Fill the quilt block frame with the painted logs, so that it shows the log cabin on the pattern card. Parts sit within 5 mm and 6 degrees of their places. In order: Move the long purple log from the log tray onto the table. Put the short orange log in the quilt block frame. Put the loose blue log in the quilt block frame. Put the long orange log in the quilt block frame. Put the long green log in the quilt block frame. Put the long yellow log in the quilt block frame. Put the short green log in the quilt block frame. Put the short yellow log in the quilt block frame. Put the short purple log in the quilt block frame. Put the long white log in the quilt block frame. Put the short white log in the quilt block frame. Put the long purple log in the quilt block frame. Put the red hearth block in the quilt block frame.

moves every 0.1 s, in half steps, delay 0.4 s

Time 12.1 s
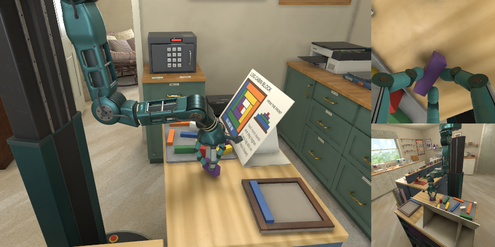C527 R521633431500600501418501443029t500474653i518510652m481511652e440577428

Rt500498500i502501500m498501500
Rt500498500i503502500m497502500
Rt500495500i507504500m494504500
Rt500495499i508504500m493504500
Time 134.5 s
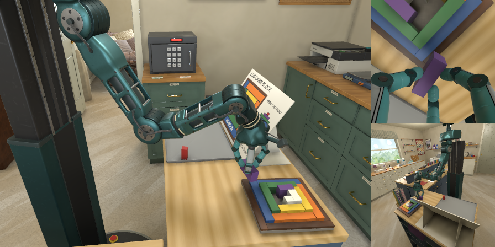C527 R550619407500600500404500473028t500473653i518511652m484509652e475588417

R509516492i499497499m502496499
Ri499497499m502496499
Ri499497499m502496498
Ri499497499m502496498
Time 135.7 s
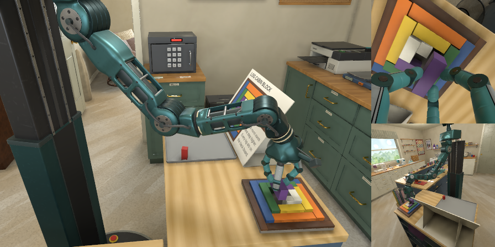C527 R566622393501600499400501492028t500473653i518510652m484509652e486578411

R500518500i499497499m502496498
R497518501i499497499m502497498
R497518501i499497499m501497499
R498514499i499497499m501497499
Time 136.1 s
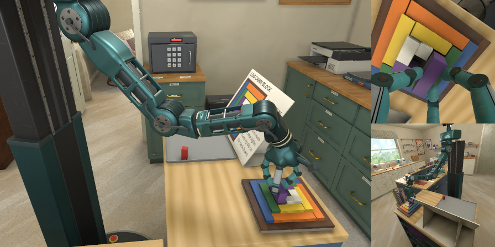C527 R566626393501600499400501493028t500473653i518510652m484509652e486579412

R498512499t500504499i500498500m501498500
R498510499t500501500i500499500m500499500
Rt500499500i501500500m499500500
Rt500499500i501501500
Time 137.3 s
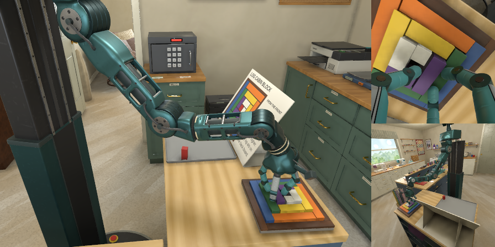C527 R566632393501600499400501493035t500469653i521512652m481511652e485580412

R500480500
R494464506500496500500t500502500i499499500m502499500
R473458527500484500500t500504500i497498500m503498500
R447464550500470500500t500504500
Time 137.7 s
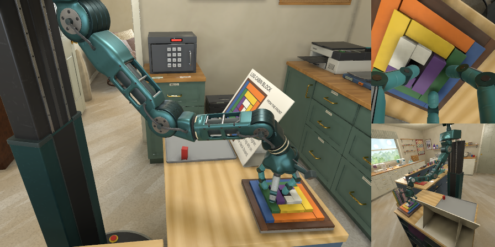C527 R566632393501600499400501493048t500467652i527516652m472516652e485580412

R425474571500460500500t500504500i497498500m503498500
R413480584499452502500t500501500
R410488587499450504500t500503499i496498499m504498499
R410492587501448504500t500500501i500500501m500500501
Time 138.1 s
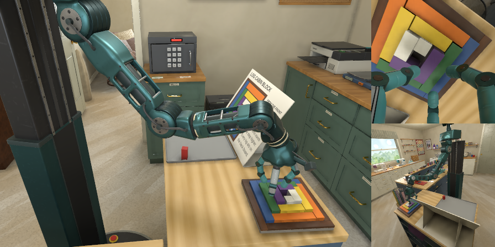C527 R563625396501600499401501487045t500469652i527515652m473516652e483581413

R407496588501448503500t500503499i497498499m503498499
R407500588501448503500t500500501i501500501m500500501
R407502588501448504500
R407504588501448504500
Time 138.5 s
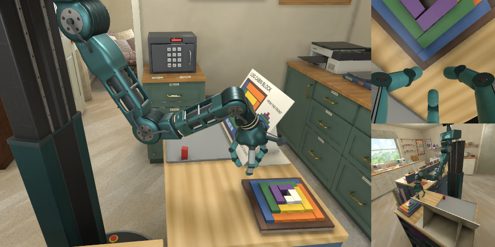C527 R546620412502600498410501456038t500472652i523513652m476514652e470590419

R407510588501448503500
R411514585501450503500
R419518579503454503500
R430522568503460503500
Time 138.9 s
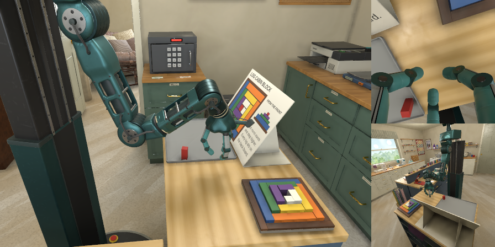C527 R525620431502600498434500425036t500473653i523513652m477513652e457596426

R450524547501472503500
R470524528501484503500
R488516513501492503500
hold
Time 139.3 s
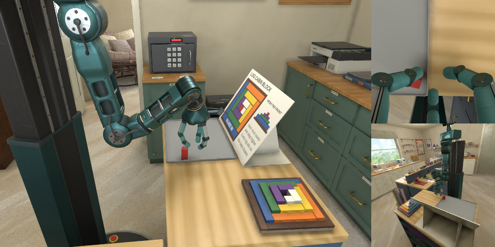C527 R506622449501600499466500406037t500473653i523513653m477513653e443599429

hold
hold
R500508500
R500518500t500504500i497498500m503498500
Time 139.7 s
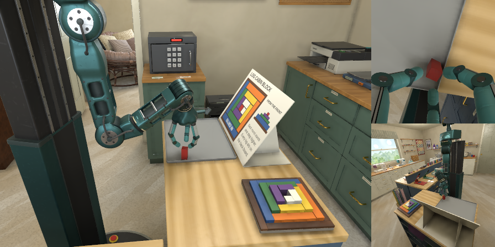C527 R499627456500600499480499402037t500473653i523513653m477513653e437600430

R501520498503498499500t500506500i495497500m505497500
R501518498t500506500
R500514500500500500500t500506500i495497500m505497500
R500510500t500506500i495497500m505497500
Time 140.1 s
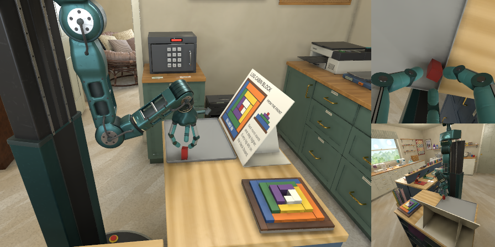C527 R499628456500600500480500402037t500473653i523513653m477513653e437600430

Rt500506500i499500500m501500500
Rt500506499i500500499m500500499
Rt500502499i497498498m503498498
Rt500503498i491495497m509495497
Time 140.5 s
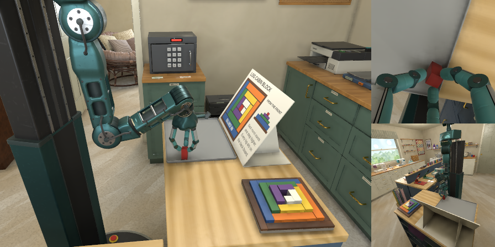C527 R499632456500600501481501402026t500480653i519511653m481511653e435600429

Rm509495497
Ri492496497m508496497
Ri493497497m507496497
hold
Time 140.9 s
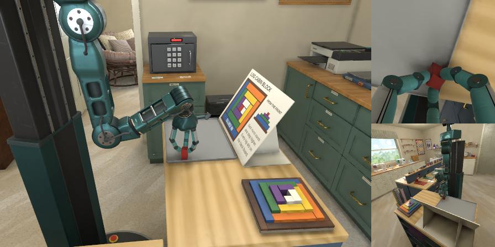C527 R499632456500600500481500402022t500486653i519511653m481511653e435600429

Ri493497497m507497497
Ri493497497m507497497
R500498500
R500482500
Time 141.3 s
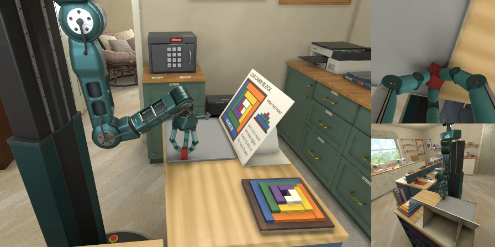C527 R499632456500600500481500402021t500486652i518510653m482510653e435600429

R506464495500502500500
R528456477500514500500i493497497m508497497
R554458456500526500500i492497497m508497497
R573464439499538502500i492497497m508497497
R587472429499544502500i492497497m508497497
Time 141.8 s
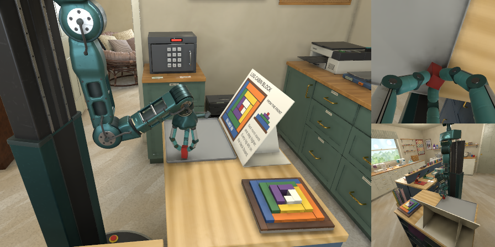C527 R499630456500600500481500402021t500486652i518510653m482510653e436600429

R593478424497546501500i492497497m508497497
R593480422497546501500i492497497m508497497
R591484424498546499500i492497497m508497497
R591486422498548499500t500501500i492497497m508497497
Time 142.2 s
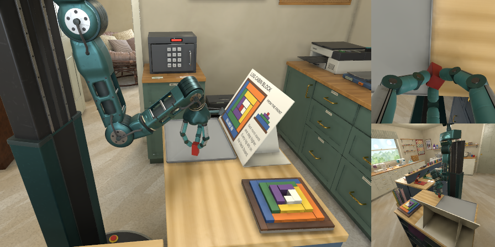C527 R511621446500600501460500409021t500486652i518510653m482510653e446599429

R593488422498548499500i492498497m508497497
R593490422496546499500i492498497m508497497
R593494422496546499500i492498497m508497497
R595496423496548499500i492498497m508497497
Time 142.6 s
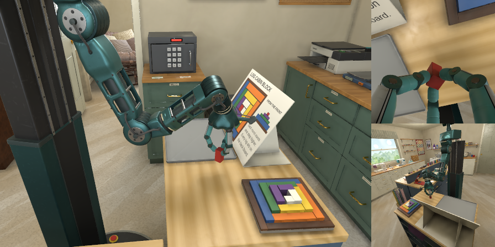C527 R532617429498600500430499428021t500486652i518510653m482510653e463594425

R593500424496548499500i492498497m508497497
R590504425496546499500i492498497m508498497
R579510435496540499500i492498497m508498497
R564514449496530499500i492498497m508498497
